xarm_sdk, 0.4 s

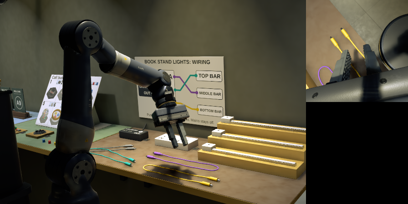R 379 -153 126, -23 -51 -83, -91 41 0, 25. Base. Camera -545 -829 497, 75 63 -20, 63 -77 -7
arm.set_servo_cartesian([379.0, -152.9, 126.0, -179.8, -33.8, -114.4])
arm.set_gripper_position(197)
base.move(0.0, 0.0, 0.0)

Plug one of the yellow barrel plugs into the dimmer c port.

arm.set_servo_cartesian([374.9, -168.3, 97.3, -180.0, -41.4, -99.3])
base.move(0.0, -0.1, 0.0)
